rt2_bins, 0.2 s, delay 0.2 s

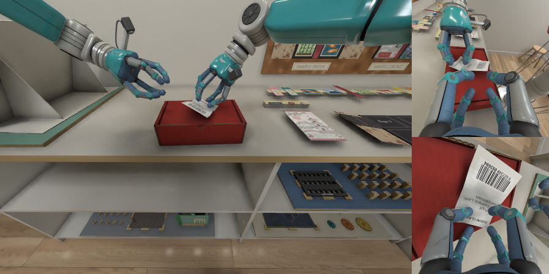R 565 3 893, -5 58 -82, 66 63 41, 40, tips 0 -26 123, 27 0 123, 0 27 123, -27 0 123. L 518 116 943, -19 -88 -43, -61 -24 75, 34, tips 0 24 123, 23 0 123, 0 -24 123, -23 0 123. Base. Head 0 38. Camera 161 0 1057, 79 0 -62, 0 -100 0

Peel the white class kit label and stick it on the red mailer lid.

0 128 128 128 128 128 128 155 128 128 128 128 128 128 128 128 128 128 128 128 123 120 123 128 128 119 185 128 128 128 128 128 128 128 128 128 128 128 128 128 128 128 128 128
